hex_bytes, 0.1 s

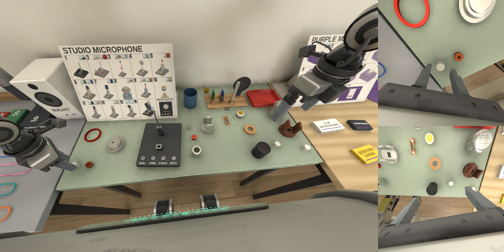R 307 284 252, 0 100 0, 93 0 36, 110. L -422 433 148, 0 100 0, 77 0 -63, 44. Base. Head -6 55. Camera 475, 0 82 57, 100 0 0

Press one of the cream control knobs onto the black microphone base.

8008008008008008000008007F885D7FF8007F599F800800800800800
